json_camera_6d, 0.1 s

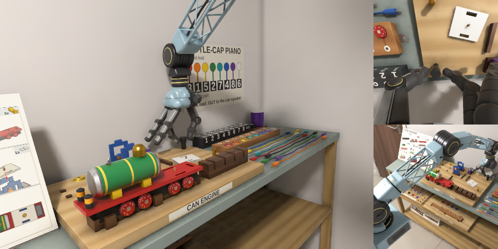R -12 41 896, 6 98 19, -81 16 -57, 33, tips 0 -29 176, 30 123 159, 0 27 178, -30 123 159. Camera 280, -6 -98 -19
{"arm": {"position": [-0.012, 0.041, 0.896], "rotation": [0.585, 0.125, -0.801, -0.809, 0.160, -0.565], "gripper": 0.033, "thumb": [0.000, -0.029, 0.176], "index": [0.030, 0.123, 0.159], "middle": [0.000, 0.027, 0.178], "ring": [-0.030, 0.123, 0.159]}}

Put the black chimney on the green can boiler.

{"arm": {"position": [-0.013, 0.041, 0.896], "rotation": [0.585, 0.125, -0.802, -0.809, 0.160, -0.565], "gripper": 0.032, "thumb": [0.000, -0.028, 0.176], "index": [0.030, 0.125, 0.156], "middle": [0.000, 0.026, 0.178], "ring": [-0.030, 0.125, 0.157]}}
